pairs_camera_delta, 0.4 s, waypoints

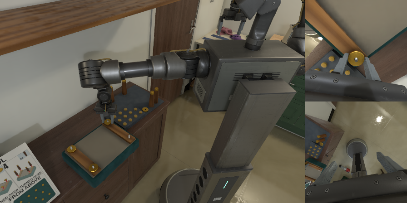R 424 -385 1115, -6 77 64, 99 -4 14, 110. L -265 115 1184, -6 77 64, -100 -7 0, 43. Base. Camera 970, 6 -77 -64

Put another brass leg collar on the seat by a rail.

R: position x=+0 y=+0 z=+0 | L: position x=+0 y=+5 z=+4 grip=-10 | base forward=+0 left=+0 turn_left=+0.0
